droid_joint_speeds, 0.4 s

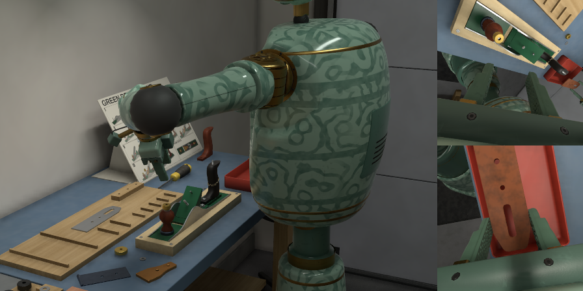R joints 73 98 -103 122 114 -58 -61, 295 -384 988, 2 39 -92, 100 -1 2, 50. L joints 100 81 -110 137 116 -64 86, 339 222 1093, 1 -50 -87, 33 -81 48, 46. Torso joints 452. Base. Camera -441 1504 1616, 42 -86 -30, -90 -44 0

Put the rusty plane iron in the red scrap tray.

[-0.07, -0.05, -0.06, -0.09, -0.04, 0.14, -0.11, 0.63, 0.00, 0.00, 0.00, 0.00, 0.00, 0.00, 0.00, 0.58, 0.000, 0.000, 0.000, 0.000]
